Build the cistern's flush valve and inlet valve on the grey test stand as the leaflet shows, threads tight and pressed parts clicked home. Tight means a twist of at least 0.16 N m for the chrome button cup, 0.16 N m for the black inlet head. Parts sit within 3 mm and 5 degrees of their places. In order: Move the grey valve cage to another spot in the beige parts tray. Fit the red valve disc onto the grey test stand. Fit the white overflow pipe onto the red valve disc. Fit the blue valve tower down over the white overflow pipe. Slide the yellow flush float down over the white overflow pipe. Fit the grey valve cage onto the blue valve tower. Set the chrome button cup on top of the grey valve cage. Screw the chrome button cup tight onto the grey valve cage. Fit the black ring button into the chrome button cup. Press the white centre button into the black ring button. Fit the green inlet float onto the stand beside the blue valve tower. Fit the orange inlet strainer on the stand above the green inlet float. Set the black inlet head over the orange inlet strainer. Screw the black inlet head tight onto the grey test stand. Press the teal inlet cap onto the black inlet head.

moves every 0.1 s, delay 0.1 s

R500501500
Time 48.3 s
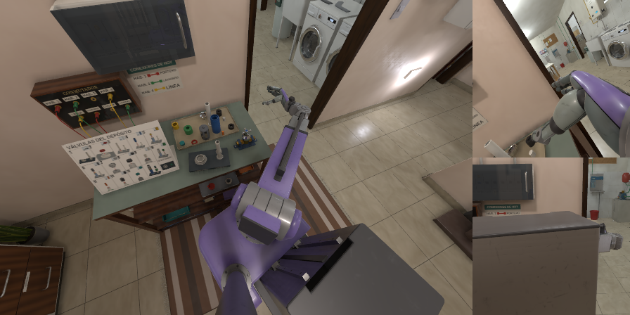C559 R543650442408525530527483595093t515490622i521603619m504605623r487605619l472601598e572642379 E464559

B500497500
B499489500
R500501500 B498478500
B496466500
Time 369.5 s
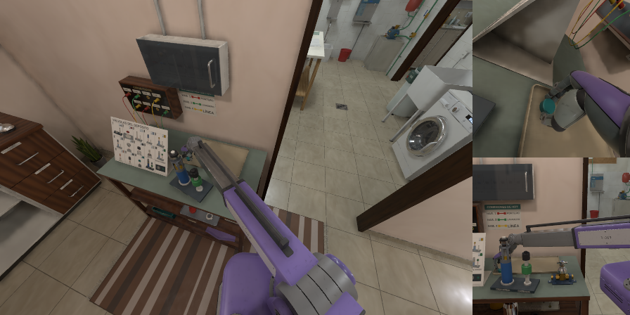C549 R416710430501600500421501561026t515524622i524564623m506566623r492531577l482532570e454656395 E504549

Rt501512497i499492499r500499496l502499496
Rr500499496l502500496
Rr500499496l502500496
Rr500499496l501499496
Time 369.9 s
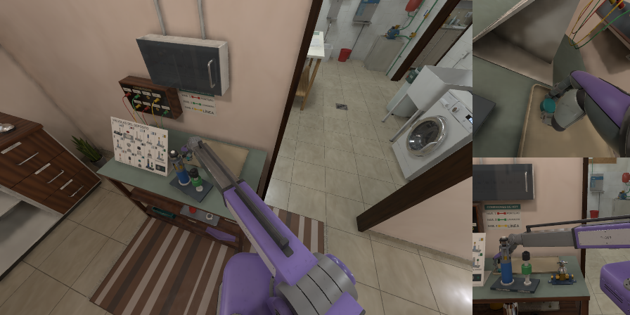C549 R416710430501600500421501561025t514525622i524564623m507566623r492530573l483531564e454656395 E504549

Ri499494499r500499496l500499496
hold
R501494499t502512497r500499496l501500498
R501485499r500499496l501501498
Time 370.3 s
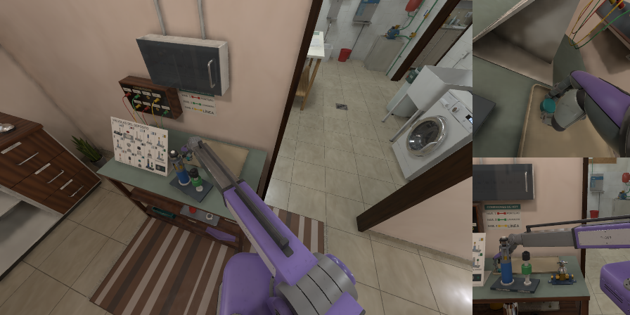C549 R416710430501600500421501561025t514525622i524564623m507566623r492529569l483530560e454655395 E504549

R501472499
R501461499r500500497l500501499
R501452499
R501447499
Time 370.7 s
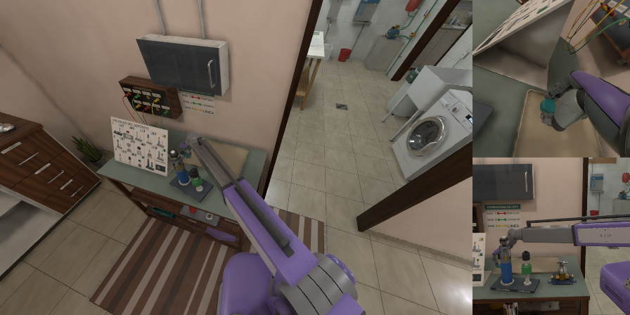C549 R416698430501600500421500561025t514525622i524564623m507566623r492528566l483531557e454643394 E504549

R500445499r499501497
R501445498
R504449491503499503500
R510456478508499506500
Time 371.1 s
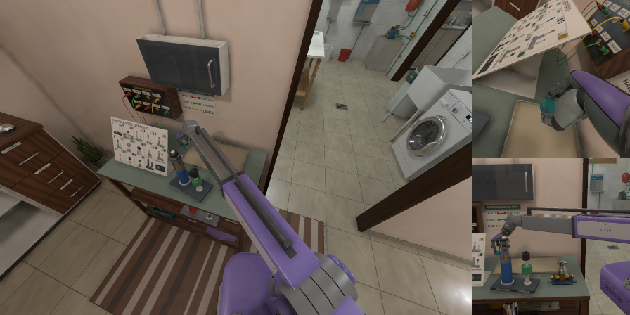C549 R416676429500600501421500561025t514525622i524564623m507566623r492529564l483531557e455624393 E504549

R514466469513499509500
R515473466515499510500
R516478466515499510500
R517478462514498510500
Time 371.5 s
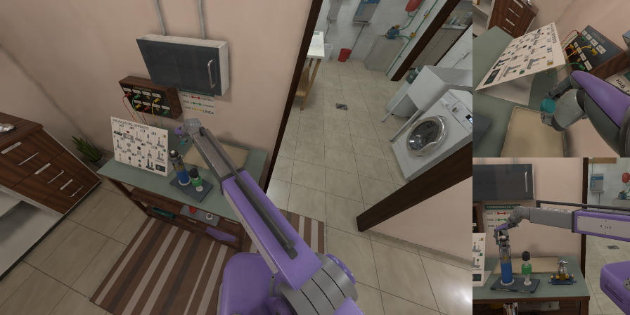C549 R421662419488598518421479558025t514525622i524564623m507566623r492529564l483531557e467619373 E504549

R520477459511498507500
R521476456505498503500
R522477455500498500500
R523478453497497498500
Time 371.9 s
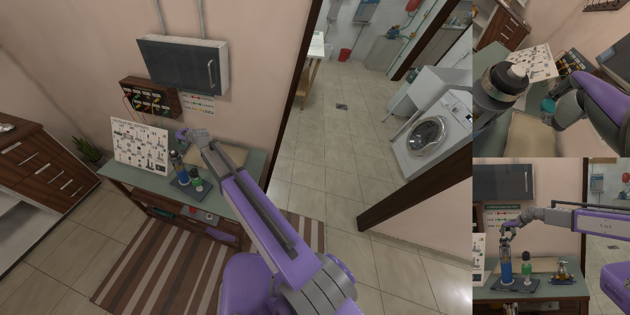C549 R428651403479593529422466553025t514525622i524564623m507566623r492529564l483531557e478615353 E504549

R523482453494497496500
R522486455490498493500
R522493458486498491500
R521501461484498489500
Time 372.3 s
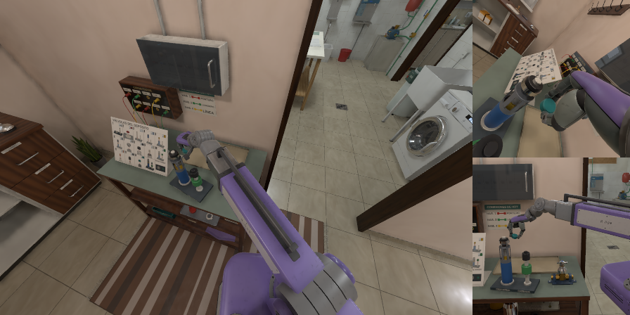C549 R438644384485597520418477553025t514525622i524564623m507566623r492529564l483531557e485605341 E504549

R518513467485498489500
R513525475488499491500
R509530484492500494500
R505526493
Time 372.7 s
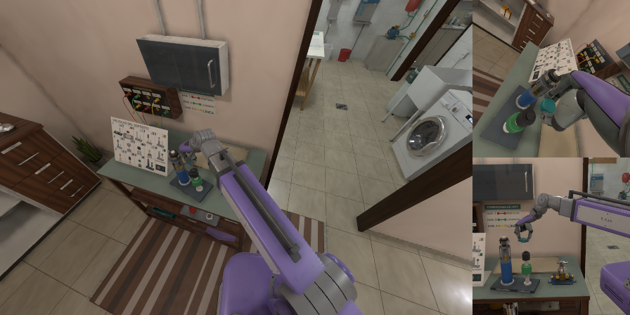C549 R445651371498600502416497554025t514525622i524564623m507566623r492529564l483531557e486607338 E504549

R502517498
R501509500
Rt503512497i499493499
hold
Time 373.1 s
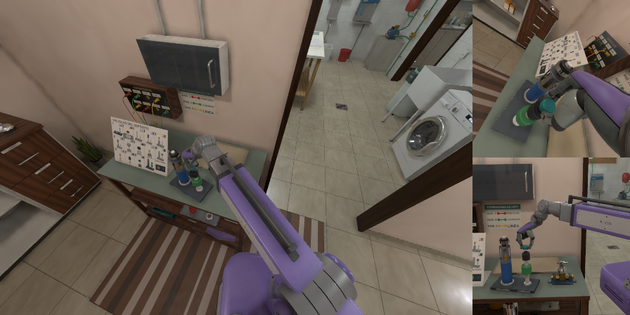C549 R446657370500600500416500554025t515525622i524564623m507566623r492529564l483531557e486610338 E504549

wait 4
R501501500
hold
hold
hold
